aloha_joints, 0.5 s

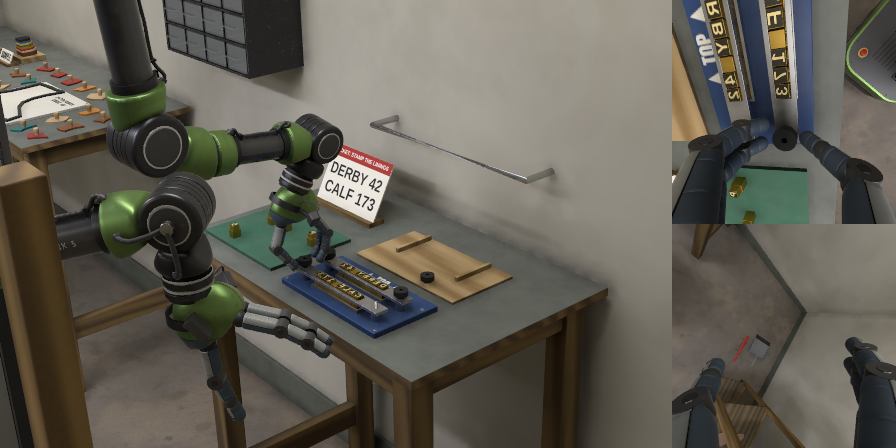R joints 2 -31 134 0 -102 0, 361 -230 229, 67 -2 -74, 74 -2 67, 126, tips 0 -75 146, 12 74 147, -12 74 147. L joints 44 -2 85 -8 -112 -13, 307 459 49, 12 11 -99, -84 -51 -16, 33, tips 0 26 145, 12 -24 146, -12 -24 146. Torso joints 825. Base. Camera 548 -1251 888, -10 91 -41, 100 9 -4
[0.770, -0.035, 1.476, -0.146, -1.956, -0.234, 0.26, 0.000, 0.026, 0.145, 0.012, -0.024, 0.146, -0.012, -0.024, 0.146, 0.038, -0.535, 2.347, 0.000, -1.774, -0.007, 1.00, 0.000, -0.075, 0.146, 0.012, 0.074, 0.147, -0.012, 0.074, 0.147, 0.825, 0.000, 0.000, 0.000]

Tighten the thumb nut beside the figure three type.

[0.979, -0.014, 1.432, 0.549, -1.842, 0.936, 0.26, 0.000, 0.026, 0.145, 0.012, -0.024, 0.146, -0.012, -0.024, 0.147, 0.039, -0.535, 2.347, 0.000, -1.773, -0.008, 1.00, 0.000, -0.075, 0.146, 0.012, 0.074, 0.147, -0.012, 0.074, 0.147, 0.825, 0.000, 0.000, 0.000]
